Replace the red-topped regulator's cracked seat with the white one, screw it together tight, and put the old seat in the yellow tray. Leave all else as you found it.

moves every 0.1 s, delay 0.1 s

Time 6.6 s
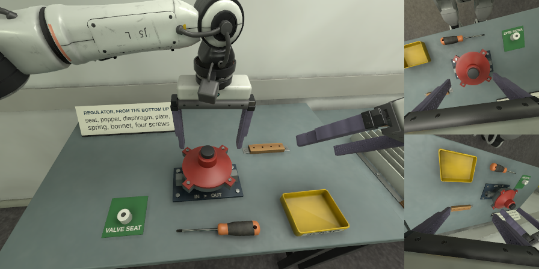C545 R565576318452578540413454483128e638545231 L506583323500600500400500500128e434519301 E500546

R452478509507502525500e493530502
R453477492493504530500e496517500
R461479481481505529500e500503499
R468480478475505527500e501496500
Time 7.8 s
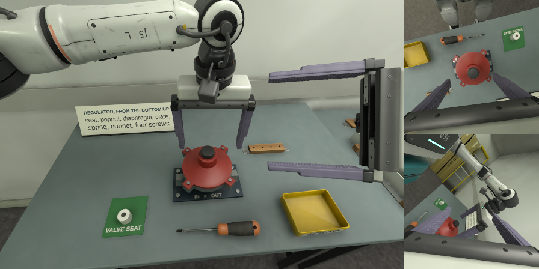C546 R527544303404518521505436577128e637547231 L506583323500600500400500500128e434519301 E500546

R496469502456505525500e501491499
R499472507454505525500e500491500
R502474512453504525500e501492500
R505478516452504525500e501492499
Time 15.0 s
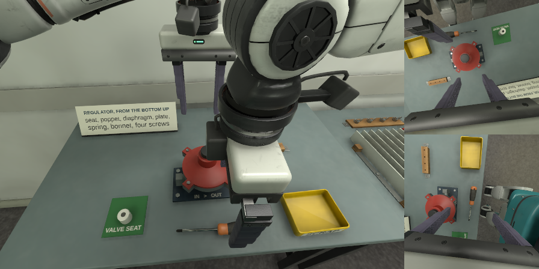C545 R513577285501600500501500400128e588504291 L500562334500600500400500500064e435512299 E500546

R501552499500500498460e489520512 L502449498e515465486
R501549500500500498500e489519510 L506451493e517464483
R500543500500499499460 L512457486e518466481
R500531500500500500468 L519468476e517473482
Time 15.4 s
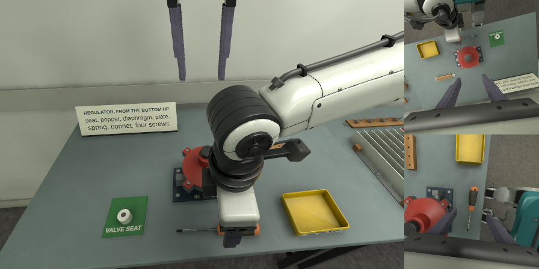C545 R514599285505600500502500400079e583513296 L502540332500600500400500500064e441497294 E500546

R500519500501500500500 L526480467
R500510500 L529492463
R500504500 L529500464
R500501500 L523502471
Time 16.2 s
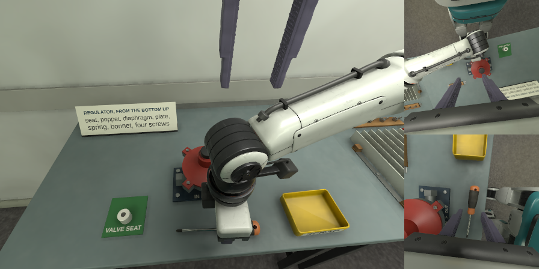C545 R514607285505600500502500400057e581518298 L519533310500600500400500500064e451487286 E500546

hold
hold
R500506501
R500514501
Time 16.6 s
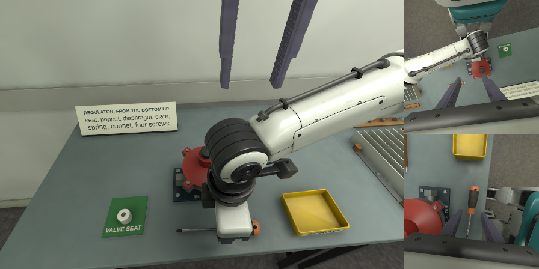C545 R514608285505600501502501400057e581519299 L519533310500600500400500500064e451487286 E500546

R500521500
R500525500
R500521500
R500513500500500500460
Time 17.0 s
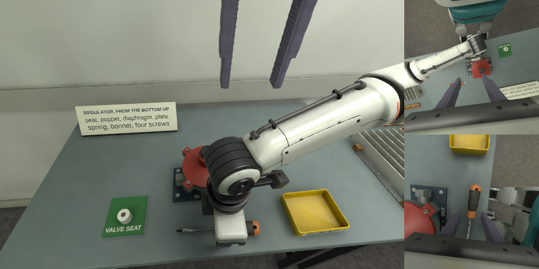C545 R514617285505600500502500400057e580524300 L519533310500600500400500500064e451487286 E500546

R500507500500500500460
R500503500500500500460
R500501500
R500500500500500500460
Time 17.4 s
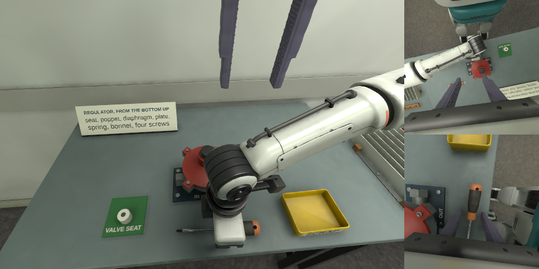C545 R514620285505600500502500400044e579526300 L519533310500600500400500500064e451487286 E500546

R500500500500500500466
hold
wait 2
R500491500
R503482500
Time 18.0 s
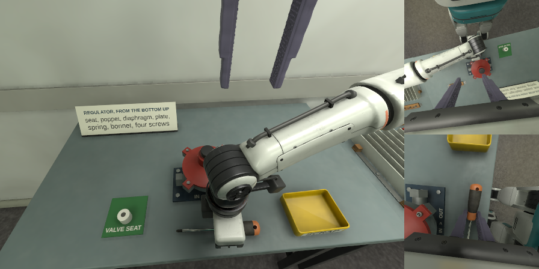C545 R514619285505600500502500400027e579526300 L519533310500600500400500500064e451487286 E500546

R512476501
R523473501
R533471502e540479481
R540471502
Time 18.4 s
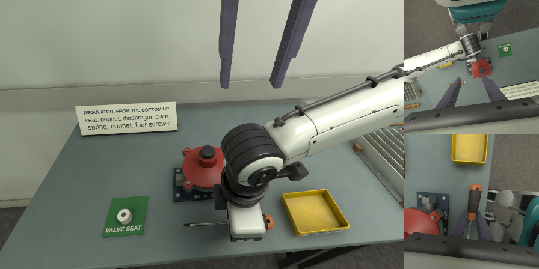C546 R521608285505600500502500400027e587521297 L519533310500600500400500500064e451487286 E500546

R540473502499502500500
R538476502499506499500
R535479502500515499500
R531481501500524499500
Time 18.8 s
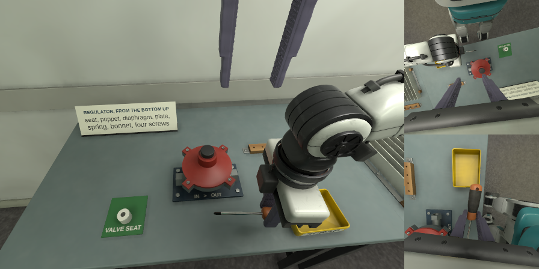C545 R538596286504600500495500400027e607515285 L519533310500600500400500500064e451487286 E500546

R527483501500531499500e526495474
R525485501500533499500e520495476
R522487501500534499500e518498478 L500500500
R520487502499536500500e515500479
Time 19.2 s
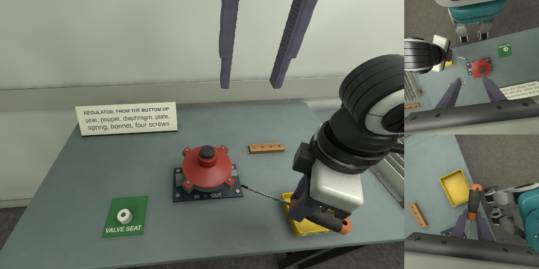C545 R550590286504600498450500413027e619513272 L519533310500600500400500500064e451487286 E500546

R518487502499536500500e513499480
R517487502499536499500
R514486503496536497500
R513486503493536496500
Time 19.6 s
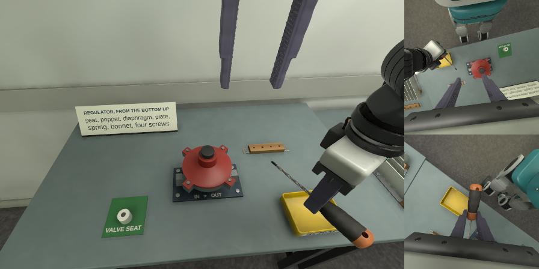C545 R558583288502600493409499459027e625513263 L519533310500600500400500500064e451487286 E500546

R509485503490535497500
R505484503487534498500
R498484504484534500500e494494506
R491486505483533502500e494495507
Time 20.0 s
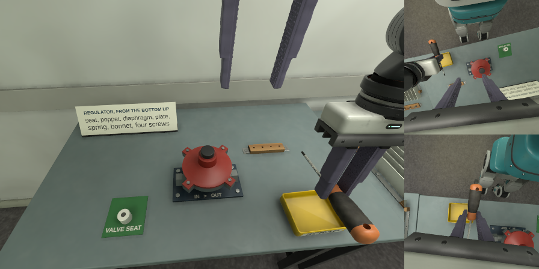C545 R561577289498597476400499505027e625512263 L519533310500600500400500500064e451487286 E500546

R486487505482532505500e497502506
R482489505481531507500e500506504
R480491505482531510500e504510499 L500500500
R478491506483530513500e509514493
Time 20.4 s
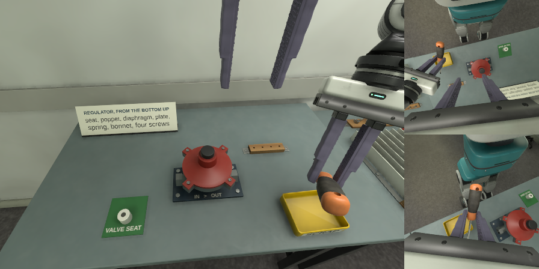C545 R554572291473586456415500552027e623512266 L519533310500600500400500500064e451487286 E500546

R477491507483529516500e512516488
R476491509484529518500
R475491510486528521500
R476491510489526522500
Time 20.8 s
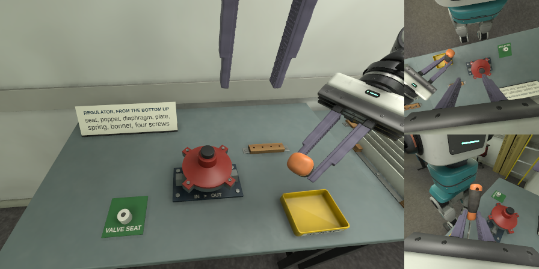C546 R542567295429558460450500587027e630522259 L519533310500600500400500500064e451487286 E500546

R479492509492522520500
R482493508494518517500
R483494508495516515500e509523482
R486495507497512513500e507525486
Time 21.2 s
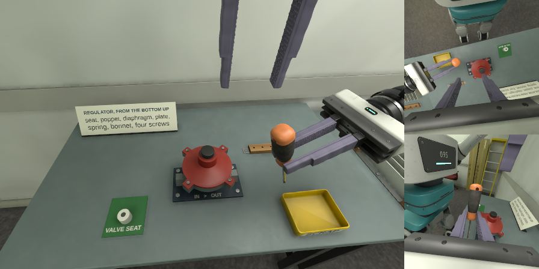C545 R535564299409535477475500597027e634528251 L519533310500600500400500500064e451487286 E500546

R490496506499509510500e504523489 Le501502500
R490496505499507509500e502522491 Le500497499
R490497504499506508500e500523493
R491497504499506508500e500523492
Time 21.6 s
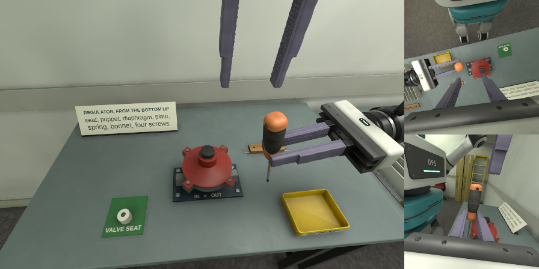C546 R530563301403520489489500599027e636539246 L519533310500600500400500500064e451487286 E500546

R491497505499506509500e499523493
R486496506500506510500e497523497
R477496509500506511500e493529504
R474496509500504509500e490530509
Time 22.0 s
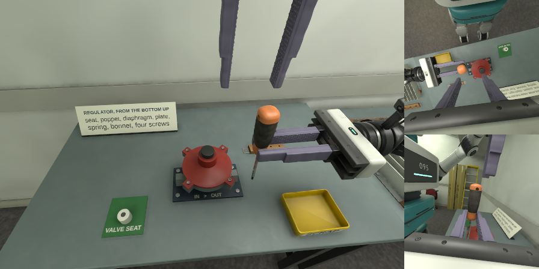C545 R524561304400506498498499600027e635549244 L519533310500600500400500500064e451487286 E500546

R479498507e490523511
R487499504e493514508
R494500502e496509503
R497500501e498506500
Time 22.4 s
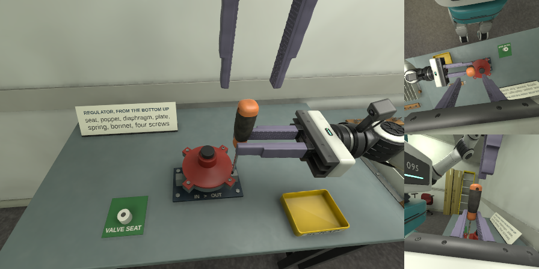C546 R516560306400500500500500600027e631559248 L519533310500600500400500500064e451487286 E500546

Re499505499
hold
hold
R500499500500500501500
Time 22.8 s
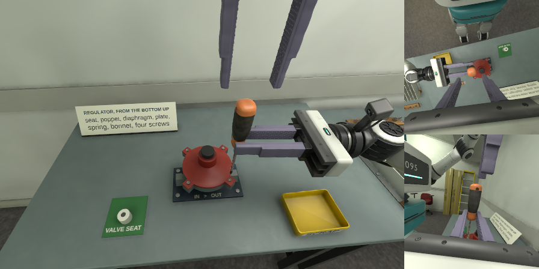C546 R516560307400500500500500600027e630561248 L519533310500600500400500500064e451487286 E500546

hold
R500500500
hold
hold
L500503494
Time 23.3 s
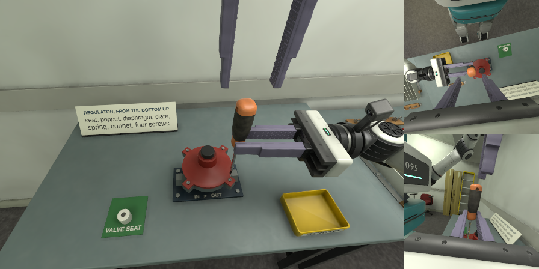C545 R516560307400500500500500600027e630562248 L519533310500600500400500500064e451487286 E500546

L499509488
L499519491
L500529496
L500535499500500500500
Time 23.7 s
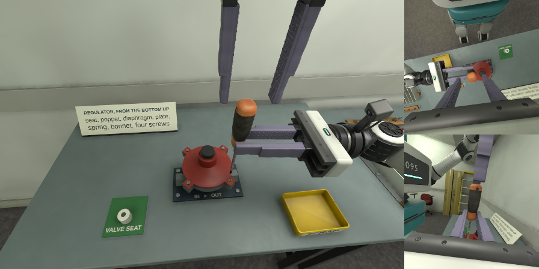C545 R516560307400500500500499600027e630562248 L518539307500600500400500500064e448488287 E500546

L500535500
L500527500
L500518500500500500460
L500509500500500500460
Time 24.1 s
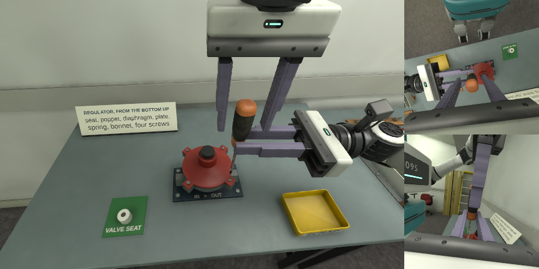C546 R516560307400500500500500600027e630562248 L518552307500600500400500500064e446493291 E500546

L500503500500500500460
hold
L500500500
L500500500500500500460e500497498
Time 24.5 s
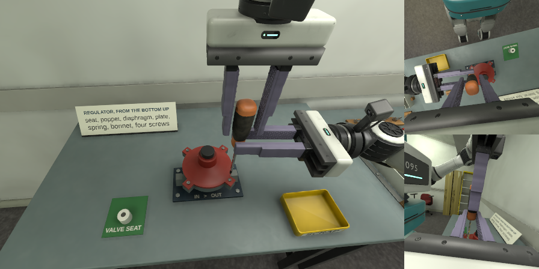C545 R516560307400500500500500600027e630562248 L518554307500600500400500500034e445494291 E500546

L501500500500500500471
hold
hold
R499500499500500499540
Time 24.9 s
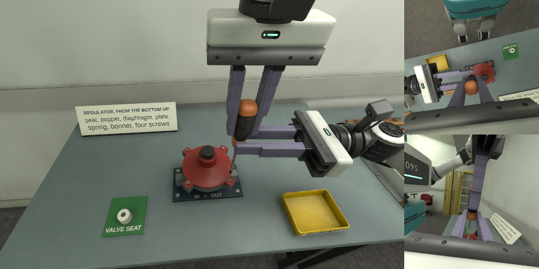C545 R516560307400500501501500600027e630562248 L518554307499600500400499500029e445493291 E500546

R501500499500500499540e499503498
R510500499500500500540e501504492
R523500500500500500540e504500486
R539500501500500500540e507497479
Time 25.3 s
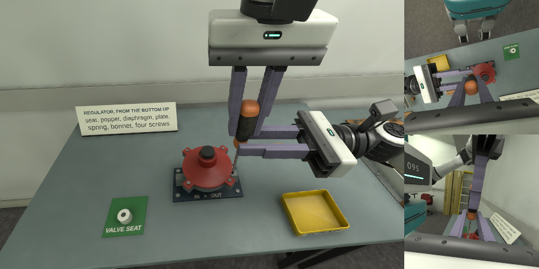C546 R521560306400500501501500600052e631562244 L519554307500600500400500500029e445493291 E500546

R548500500e507497476 L500500500500502500500
R550501499e505499477 L500503500500507500500
R546501500e502503482 L500506500500513500500
R534500500e499507488 L500507500500515500500
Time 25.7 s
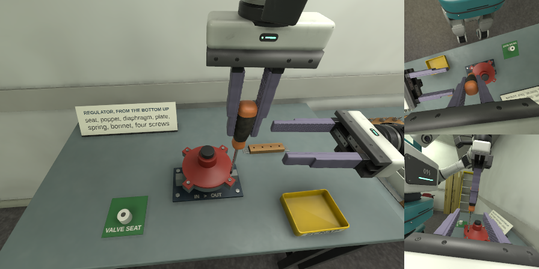C545 R539560306400500501501500600070e633561237 L518555307500600500400500508029e445494291 E500546

R522500500e497510493 L500506500500516500500
R512500500e497509497 L499505499500516500500
R506500500e497508499 L499505499500515500500
Re496509500 L500503500500515500500
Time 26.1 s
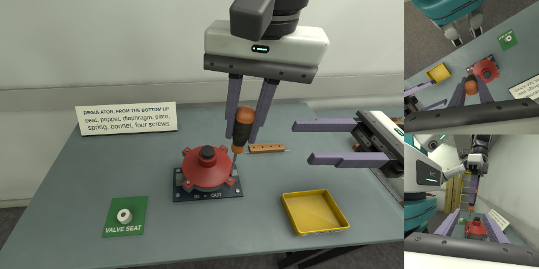C545 R548560306400500501501500600070e632565233 L518558306500600500406500534029e445497293 E500546

L500502500500515500500
R500501500 L500502500500509500500
hold
hold
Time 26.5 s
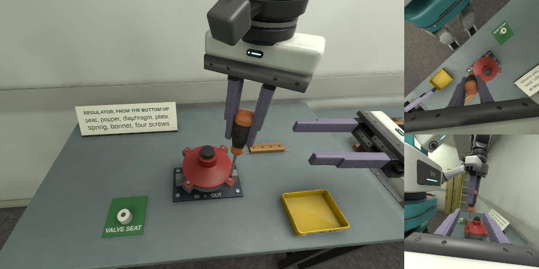C545 R548560306400500501501500600070e632566233 L518559306500600500412500547029e445498294 E500546

L500499500500500500500
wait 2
L500502499
L501505499
L501507500
L500508500
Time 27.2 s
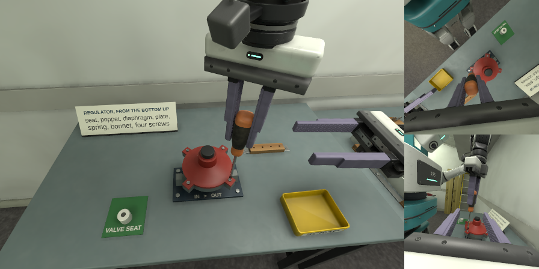C545 R548560306400500501501500600070e632566233 L518560306500600500412500547029e445499294 E500546

L500506500
hold
hold
L500505501500476500500
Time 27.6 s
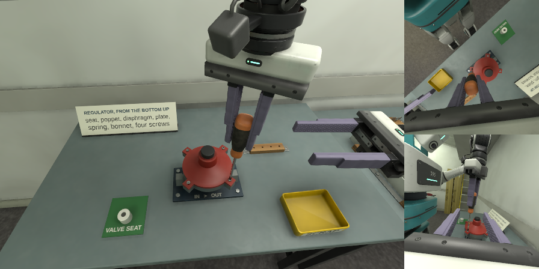C545 R548560306400500501501500600070e632566233 L519561306500600500412500547029e445499295 E500546

L500505501500451500500e499489494
L499505501500442500500e500486492
L499504501500442500500e501487492
L499504501500442500500e502487492
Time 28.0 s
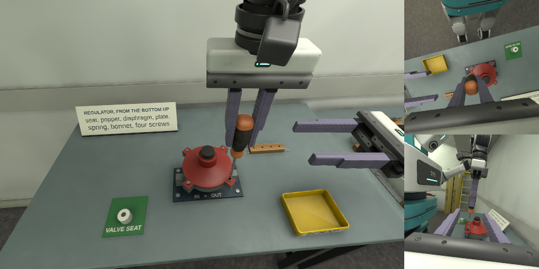C545 R548561306400500501501500600070e632567233 L518562307500600500400500491029e445495292 E500546

L499504501500441500500e503486491
L499504501500441501500e504486490
L499504500500442501500e505486489
L499504500500442501500e505485488
